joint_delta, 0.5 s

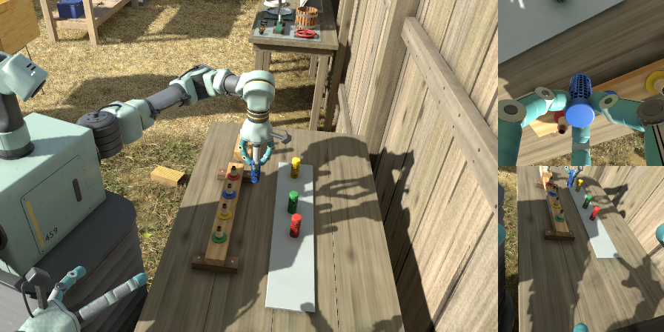R joints 40 53 0 130 -88 90 -125, 362 -162 280, 15 92 -35, 97 -20 -12, 142, tips 0 -82 147, 71 41 147, -71 41 147. L joints 93 79 -74 111 -135 137 -87, 380 449 164, 1 1 -100, 36 -93 0, 20, tips 0 17 145, 16 -10 146, -15 -9 146. Torso joints 353. Base. Camera 711 -477 877, -29 75 -59, 92 38 4

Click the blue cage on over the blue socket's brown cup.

R501500498499499500499500 L482553542656568494618485t500475485i470518478m532518476 B500500500
